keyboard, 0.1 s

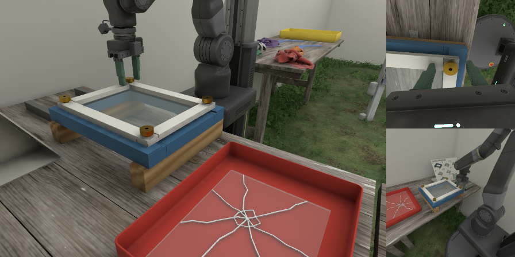R -200 220 762, 0 100 0, 44 0 90, 60. Base. Camera 336, 0 46 89, 100 -1 0

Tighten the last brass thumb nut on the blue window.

> r4
